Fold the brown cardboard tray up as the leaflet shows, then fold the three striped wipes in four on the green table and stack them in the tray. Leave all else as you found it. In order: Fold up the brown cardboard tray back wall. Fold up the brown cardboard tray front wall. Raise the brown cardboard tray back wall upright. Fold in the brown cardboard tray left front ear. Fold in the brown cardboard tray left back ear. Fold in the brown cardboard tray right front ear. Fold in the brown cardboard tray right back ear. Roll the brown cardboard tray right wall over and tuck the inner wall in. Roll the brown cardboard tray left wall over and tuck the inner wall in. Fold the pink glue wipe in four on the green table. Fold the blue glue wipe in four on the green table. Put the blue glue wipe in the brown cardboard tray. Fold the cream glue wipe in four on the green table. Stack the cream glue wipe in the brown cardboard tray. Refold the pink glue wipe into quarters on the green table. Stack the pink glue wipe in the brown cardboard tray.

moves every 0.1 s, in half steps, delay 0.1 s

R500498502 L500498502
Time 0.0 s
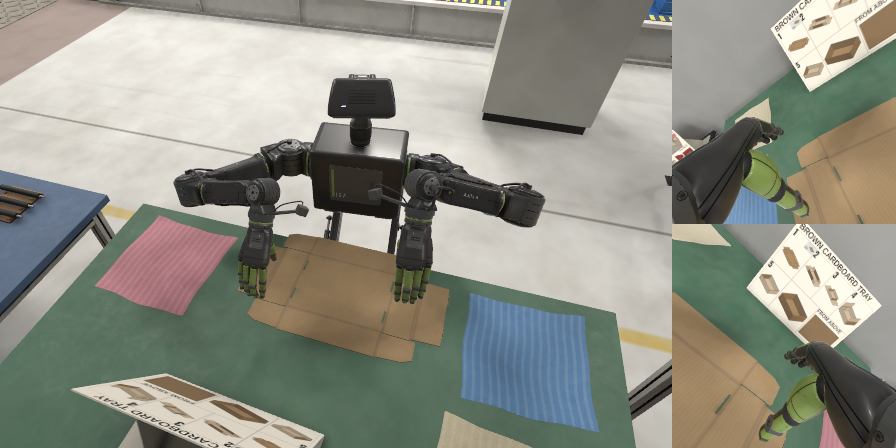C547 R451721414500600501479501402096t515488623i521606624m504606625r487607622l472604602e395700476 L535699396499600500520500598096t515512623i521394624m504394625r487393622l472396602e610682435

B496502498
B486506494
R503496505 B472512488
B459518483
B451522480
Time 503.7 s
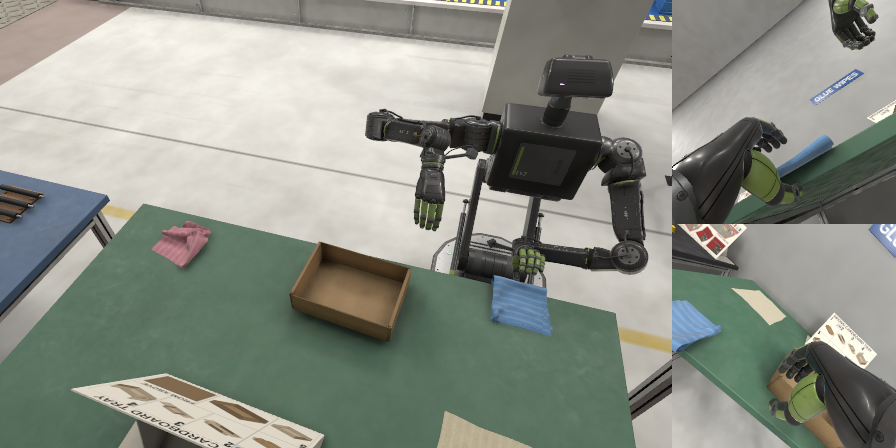C547 R562711451496597474486474404040t515519624i521574626m504574625r488575622l472577609e534699548 L629751430462505408502600505065t516493624i521414626m504413625r488413622l472411609e712747444

L500496492e504504501
L498496489e502502500
L498496489498500502500e502502502
L498496491e502504502
L498498491e503504503
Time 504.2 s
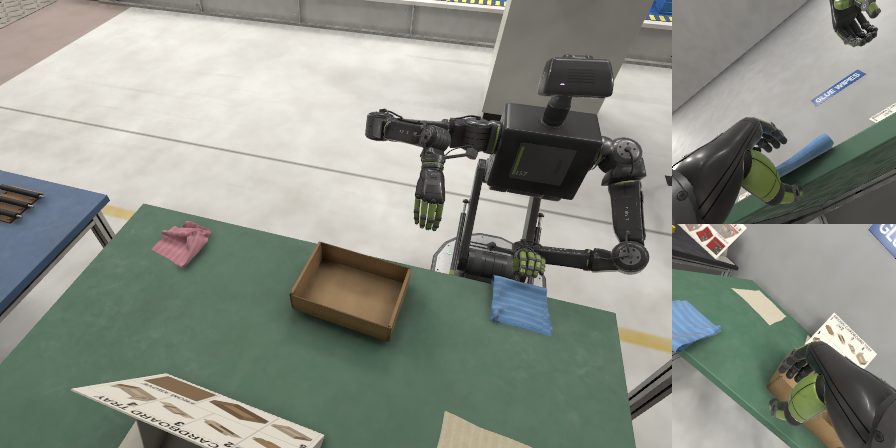C547 R562711451496597474486474404040t515519624i521574626m504574625r488575622l472577609e534699548 L628750428462503407501600503065t516493624i521414626m504413625r488413622l472411609e713748444

L498498489e503504503
L498496489e504502501
L500498490e505506503
L500498490e505508505
L499498494e503506503
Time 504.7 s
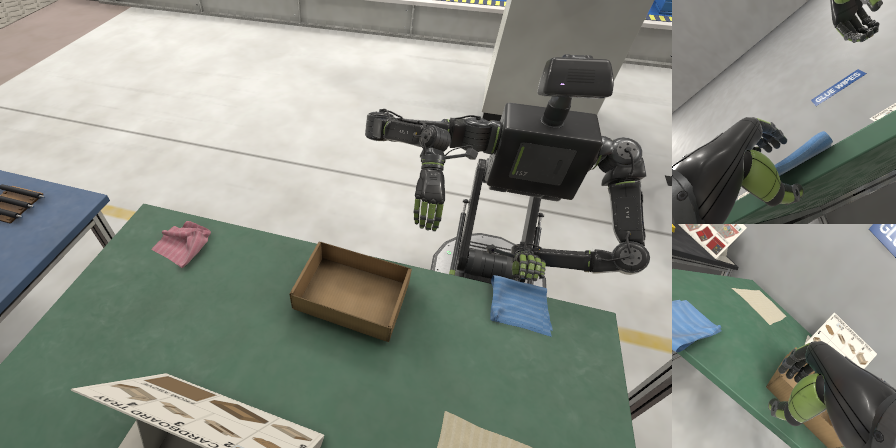C547 R562711451496597474486474404040t515519624i521574626m504574625r488575622l472577609e534699548 L627750425462503407501600503065t516493624i521414626m504413625r488413622l472411609e714749445

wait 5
L502498502
hold
hold
hold
Lt499495500i500504500m500505500r500505500l501503500
Le503508505
L502498502t500495500i500504500m499505500r500505500l500503500
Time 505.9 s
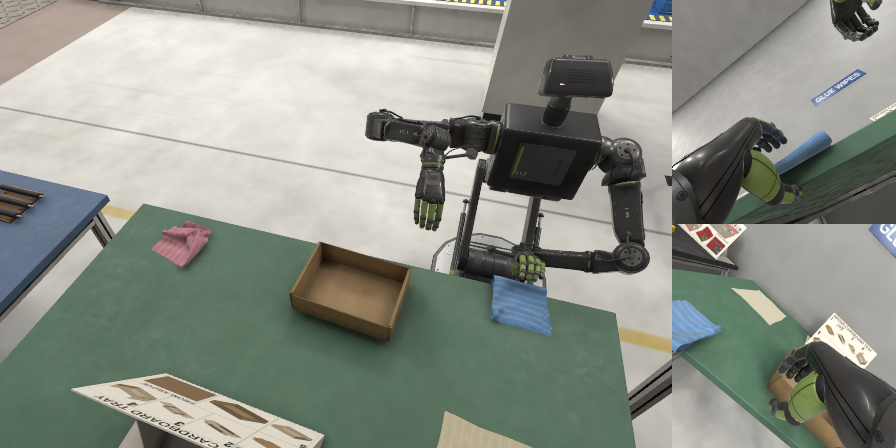C547 R562711451496597474486474404040t515519624i521574626m504574625r488575622l472577609e534699548 L627750424462503407501600503063t515492624i521415626m504414625r488414622l472412609e714750445

Lt500495500i500505500m499505500r500505500l500504500
Lt500496500i500505500m500505500r500505500l500504500
Lt500496500i500505500m500505500r500505500l500504500
Lt500496500i500505500m500505500r500505500l500503500
Lt500496500i500505500m500505500r500505500l500504500
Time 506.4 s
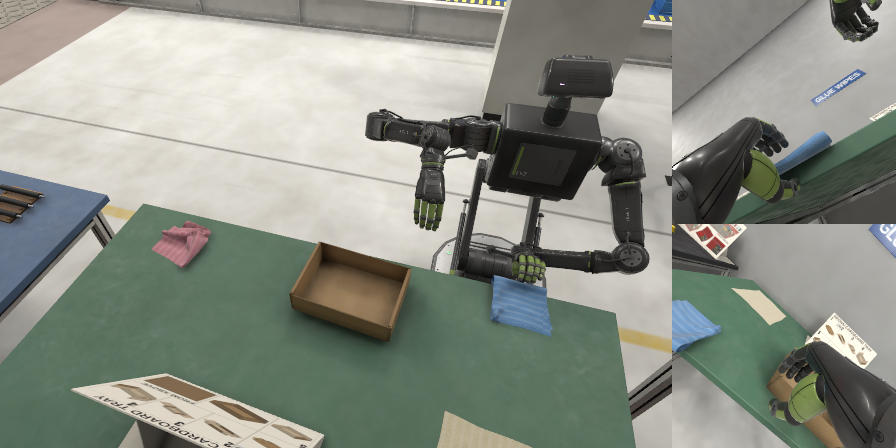C547 R562711451496597474486474404040t515519624i521574626m504574625r488575622l472577609e534699548 L627750424462503408501600503048t515485624i521422626m504423625r488422622l473418609e715751446

Lt500496500i500506500m500505500r500505500l500504500
Lt500496500i500506500m500505500r500505500l500503500
Lt500496500i500506500m500505500r500505500l500504500
Lt500496500i500506500m500505500r499505500l500504500
Lt500496500i500506500m500505500r499505500l500504500
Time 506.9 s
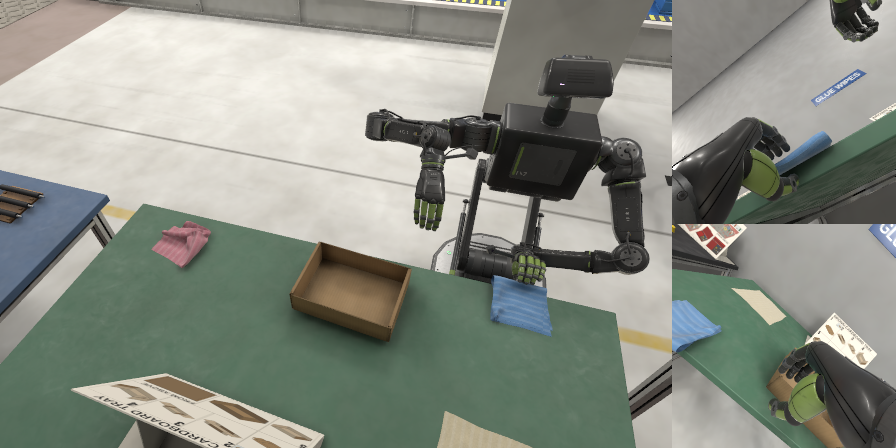C547 R562711451496597474486474404040t515519624i521574626m504574625r488575622l472577609e534699548 L627750424462503408501600503034t515479624i521431626m504430625r488430622l473424609e715751446

Lt500496500i500506500m500505500r500505500l500504500
Lt500496500i500506500m500505500r500505500l500504500
Lt500495500i500506500m500505500r500505500l500504500
Lt500495500i500506500m500505500r500505500l500505500
Lt500495500i500506500m500505500r500505500l500505500
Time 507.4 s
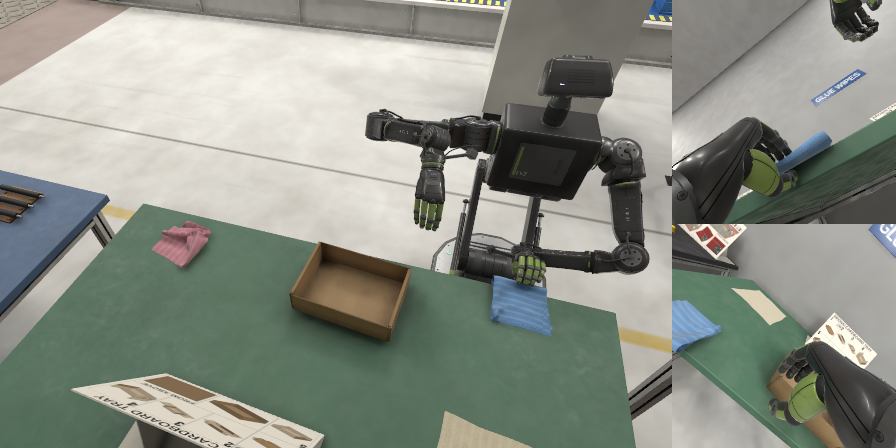C547 R562711451496597474486474404040t515519624i521574626m504574625r488575622l472577609e534699548 L627750424462503408501600503020t515474624i521440626m504438625r487438622l472430609e715751446

Lt500495500i500506500m500505500r500505500l500506500
Lt500495500i500507499m500505500r500505500l500506500
Lt500495500i500507499m500505500r500505500l500506500
Lt500495500i500507499m500505500r500506500l500506500
Lt500494500m500505500r500506500l500506500
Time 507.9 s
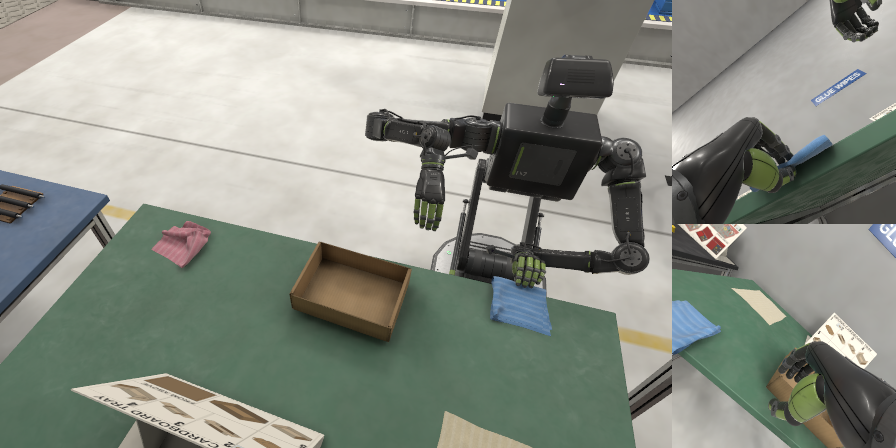C547 R562711451496597474486474404040t515519624i521574626m504574625r488575622l472577609e534699548 L627750424462503408501600503005t515467625i521448626m504446625r487445622l472439610e715751446

Lt500493500m500506500r500506500l500506500
Ll500506500
Lt500489496i499505498m500503498l501507500
Lt501480493i499511496m501506497
Lt502474490i498515494m501507496
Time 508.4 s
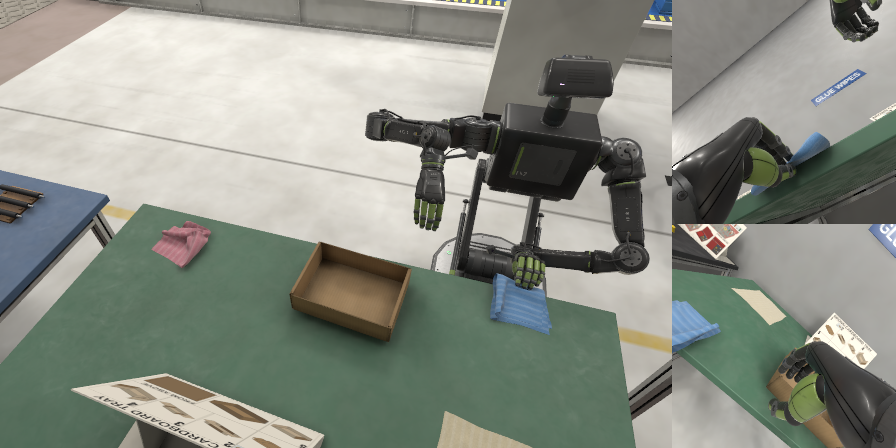C547 R562711451496597474486474404040t515519624i521574626m504574625r488575622l472577609e534699548 L627750424462503408501600503001t515465626i521449626m504450626r487452622l472448610e715751446

hold
hold
hold
hold
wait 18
L502488498504500499500
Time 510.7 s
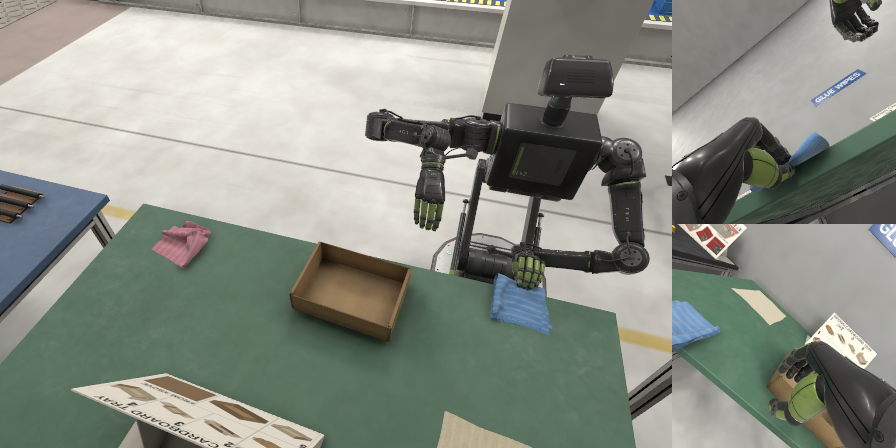C547 R562711451496597474486474404040t515519624i521574626m504574625r488575622l472577609e534699548 L627750424462503408501600503000t514465625i518449626m504451626r487452622l473451610e715751446

L503476497511500496500
L501460494515500495500
L499452494520500494500
L500450492524500493500
L498452489524502491500
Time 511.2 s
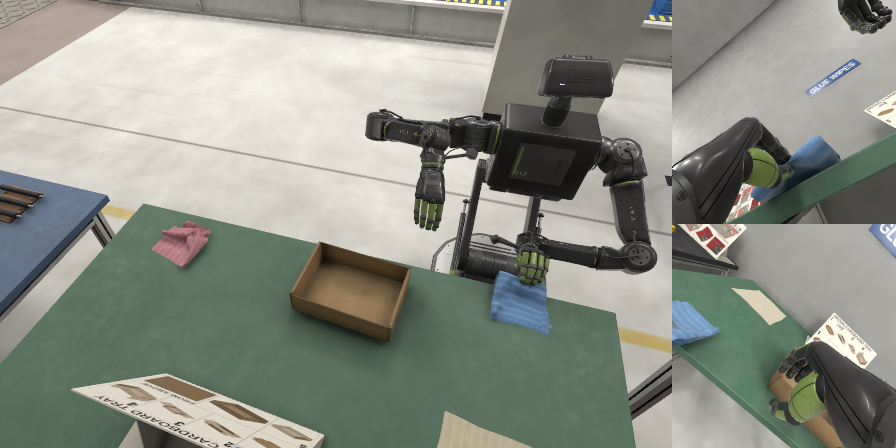C547 R562711451496597474486474404040t515519624i521574626m504574625r488575622l472577609e534699548 L627742423463517409505598517000t514465625i518449626m504451626r487453622l473451610e717747444

L498456489524502491500
L499456487526500491500e495468485
L497456487526500491500
L497456487524500491500
L499458487524500491500
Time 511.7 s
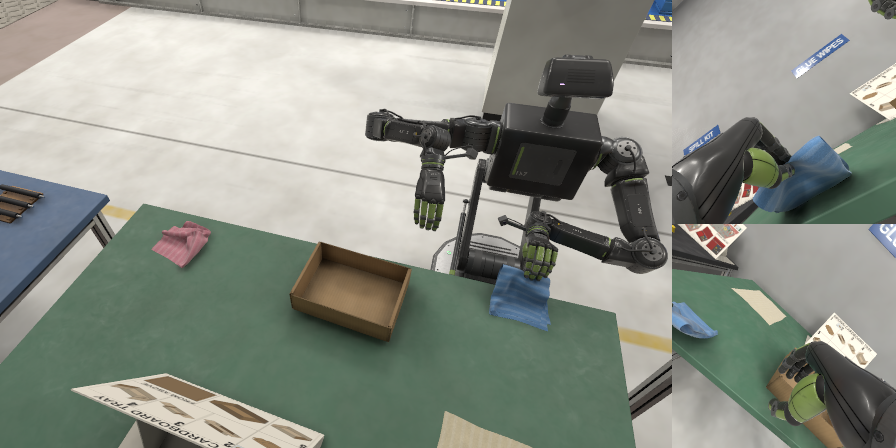C547 R562711451496597474486474404040t515519624i521574626m504574625r488575622l472577609e534699548 L625731420465542417514591540000t514465625i518449626m504451626r487453622l473451610e717740440

L501458488526502491500
L501460488526504491500e495464487
L501462488524506491500e499462487
L503464488524508491500e500464490
L503464488524508491500
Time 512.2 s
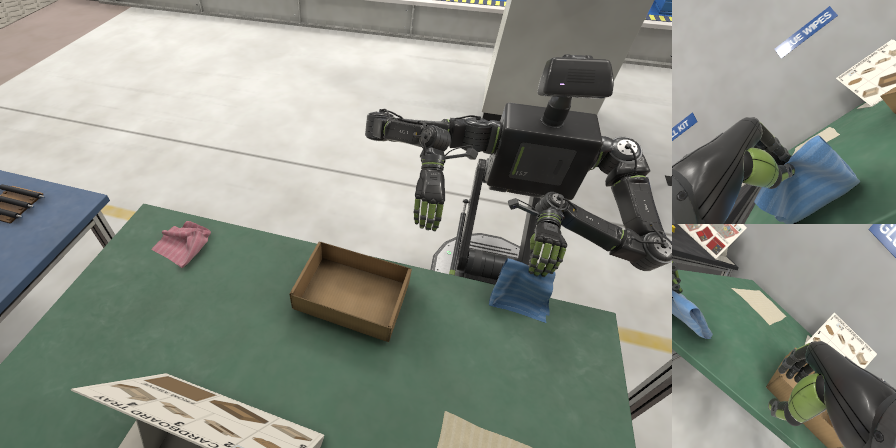C547 R562711451496597474486474404040t515519624i521574626m504574625r488575622l472577609e534699548 L625722416467564431523577560000t514465625i518449626m504451626r487453622l473451610e716731437

L503464488522508491500
L503464488523508489500
L503464488525506489500
L503464488524508491500
L504468491522510491500
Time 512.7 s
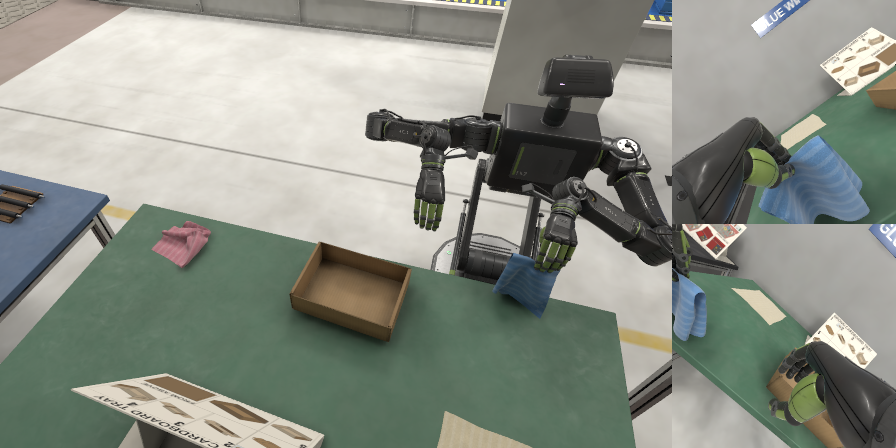C547 R562711451496597474486474404040t515519624i521574626m504574625r488575622l472577609e534699548 L625713414470581450534558574000t514465625i518449626m504451626r487453622l473451610e715722434

L508470493519514490500
L511472498514518491500
L514474501512522490500
L514476503512524490500
L514478503510524492500
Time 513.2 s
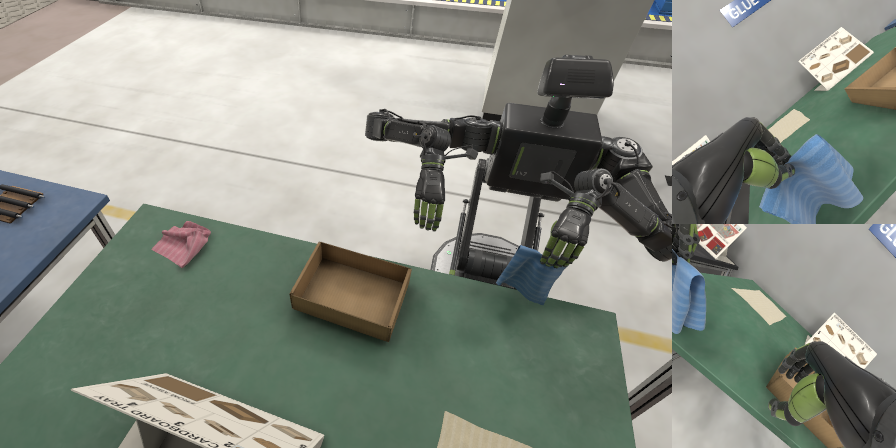C547 R562711451496597474486474404040t515519624i521574626m504574625r488575622l472577609e534699548 L627707413472591468552542574000t514465625i518449626m504451626r487453622l473451610e717715433

L514476503510524492500
L516476503510524490500
L514478503510522490500
L514478503512522492500
L513476505512524492500
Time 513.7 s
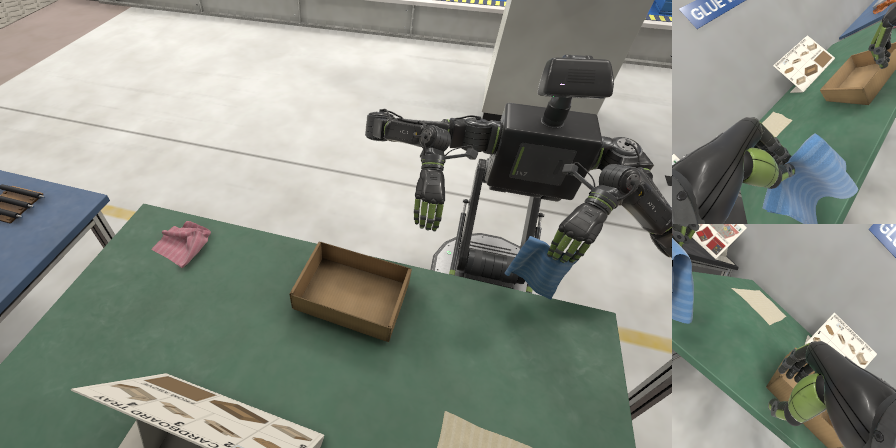C547 R562711451496597474486474404040t515519624i521574626m504574625r488575622l472577609e534699548 L630701414475595484570530564000t514465625i518449626m504451626r487453622l473451610e719711433

L514476503510524492500
L512480503508524491500
L512482501506526493500
L513484499504526493500
L513484497501526494500
